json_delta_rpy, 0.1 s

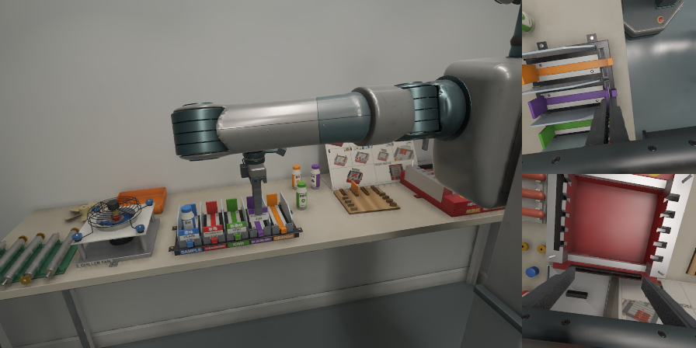R 603 -299 169, 0 0 -100, 0 100 0, 128. L 359 532 115, -1 0 -100, -100 0 1, 4. Base. Camera -518 654 601, 91 -14 -38, -18 -98 -6

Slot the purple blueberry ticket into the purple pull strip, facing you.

{"left": {"position": {"x": -0.1, "y": 0.4, "z": -6.0}, "grip": 0.00}}
